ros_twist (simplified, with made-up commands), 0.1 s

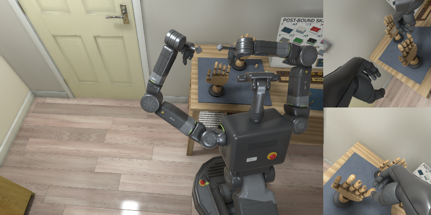R 464 19 1043, 0 0 -100, 96 -29 0, 9, tips 16 37 124, 22 62 126, 3 61 126, -13 67 122, -28 69 110. L 469 255 1101, 0 0 -100, -77 64 0, 29, tips 15 -25 125, 21 -69 126, 4 -69 126, -13 -69 122, -28 -71 109. Base. Camera -347 490 1917, 56 -6 -83, -16 -99 -4

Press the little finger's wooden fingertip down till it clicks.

right_twist: {linear: {x: 0.000, y: 0.000, z: 0.000}, angular: {x: 0.00, y: 0.00, z: 0.00}}
right_gripper: {position: 0.001}
right_thumb: {thumb_x: 0.000, thumb_y: 0.000, thumb_z: 0.000}
right_index: {index_x: -0.009, index_y: -0.010, index_z: 0.001}
right_middle: {middle_x: 0.010, middle_y: -0.023, middle_z: 0.001}
right_ring: {ring_x: 0.000, ring_y: 0.000, ring_z: 0.000}
right_little: {little_x: 0.000, little_y: 0.000, little_z: 0.000}
left_twist: {linear: {x: 0.000, y: 0.000, z: 0.000}, angular: {x: 0.00, y: 0.00, z: 0.00}}
left_gripper: {position: 0.029}
left_thumb: {thumb_x: 0.000, thumb_y: 0.000, thumb_z: 0.000}
left_index: {index_x: 0.000, index_y: 0.000, index_z: 0.000}
left_middle: {middle_x: 0.000, middle_y: 0.000, middle_z: 0.000}
left_ring: {ring_x: 0.000, ring_y: 0.000, ring_z: 0.000}
left_little: {little_x: 0.000, little_y: 0.000, little_z: 0.000}
cmd_vel: {linear: {x: 0.000, y: 0.000}, angular: {z: 0.00}}
